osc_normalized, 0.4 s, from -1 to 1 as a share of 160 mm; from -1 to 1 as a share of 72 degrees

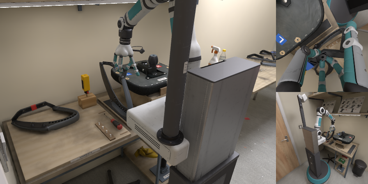R 515 2 346, 0 8 -100, 0 100 8, 23, tips 0 -19 145, 98 -32 141, 11 16 147, -11 16 147, -89 -29 145. Base. Camera -437 608 791, 71 -53 -46, -59 -81 2

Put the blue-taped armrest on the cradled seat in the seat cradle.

[0.279, -0.172, -0.162, 0.014, -0.001, 0.012, 0.90, 0.000, 0.000, 0.000, 0.000, 0.000, 0.000, 0.000, 0.000, 0.000, 0.000, 0.000, 0.000, 0.000, 0.000, 0.000, 0.000, 0.000, 0.000]
